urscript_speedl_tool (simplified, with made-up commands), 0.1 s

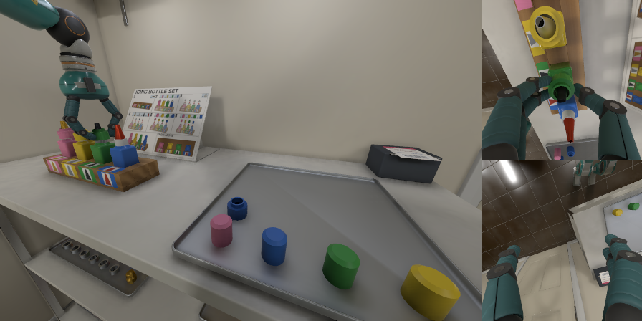R 429 -161 -66, 1 100 0, -78 0 63, 126, tips 0 -75 146, 12 74 147, -12 74 147. L -386 79 440, 1 100 0, 57 -1 82, 29, tips 0 24 145, 12 -23 146, -12 -21 146. Base. Head 39 20. Camera 207, 0 34 94, 100 0 0

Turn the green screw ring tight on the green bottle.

right: speedl(in_tool([0.000, 0.000, 0.000, 0.00, 0.00, 0.00]), a=5)
right: rq_move(0)
right: set_thumb([0.000, 0.000, 0.000])
right: set_index([0.000, 0.000, 0.000])
right: set_middle([0.000, 0.000, 0.000])
left: speedl(in_tool([0.000, -0.005, 0.002, 0.01, 0.00, 1.95]), a=5)
left: rq_move(227)
left: set_thumb([0.000, -0.028, -0.009])
left: set_index([0.000, 0.010, 0.002])
left: set_middle([0.000, 0.010, -0.005])
set_base([0.000, 0.000, 0.00])
set_head([0.00, 0.00])
